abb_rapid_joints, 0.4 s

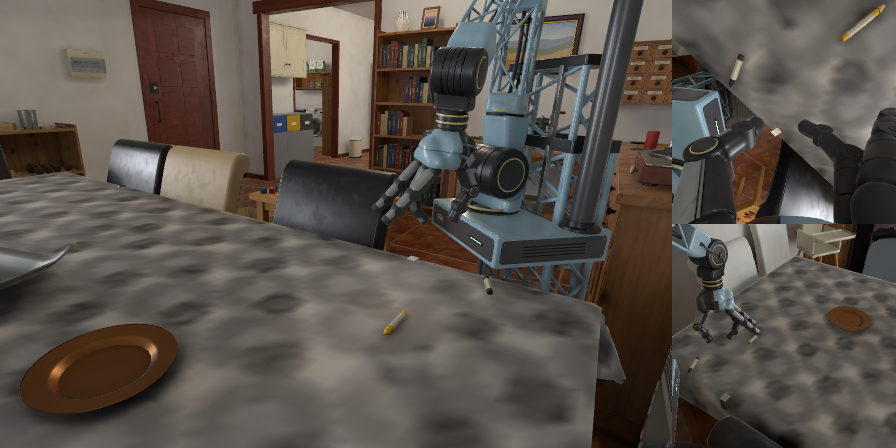R joints -11 -5 33 135 -2 54 42, 332 246 163, 1 -10 -99, 100 5 0, 45, tips 0 -39 176, 30 122 160, 0 29 177, -30 122 160. Torso joints 322. Camera 687 977 393, -18 -93 -31, -98 18 1
MoveAbsJ [-10.8,-5.1,33.0,134.5,-2.1,53.7,41.8], vmax, fine, tool0;
g_MoveTo 45.2;
Set_thumb [0.0,-39.1,175.9];
Set_index [30.3,121.8,159.7];
Set_middle [0.0,29.4,177.3];
Set_ring [-30.3,121.8,159.6];
Set_torso [321.7];

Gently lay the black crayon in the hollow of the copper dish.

MoveAbsJ [-13.8,-3.4,39.0,140.0,0.0,48.3,66.8], vmax, fine, tool0;
g_MoveTo 38.5;
Set_thumb [0.0,-33.7,175.7];
Set_index [30.3,126.2,156.1];
Set_middle [0.0,31.7,177.9];
Set_ring [-30.3,126.2,156.1];
